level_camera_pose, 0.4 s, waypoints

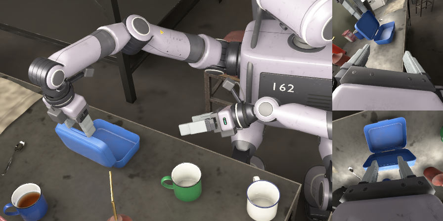R -296 783 759, 9 98 16, 84 1 -54, 55. L -16 843 793, -93 34 15, 33 54 78, 94. Camera 946, -7 70 71, 100 10 0
R426696440509598516584501446055 L496711448407534515533554578094

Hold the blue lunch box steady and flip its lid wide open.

R426696440509598517584502446094 L496711448407534515533554577094
